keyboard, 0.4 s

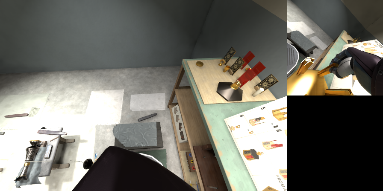R 395 499 -160, -1 100 5, -6 -5 100, 1, tips 14 30 104, 21 44 105, 4 44 104, -8 34 48, -18 34 43. Base. Head 35 56. Camera 623, 0 83 56, 100 0 0

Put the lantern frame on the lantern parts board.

> x1
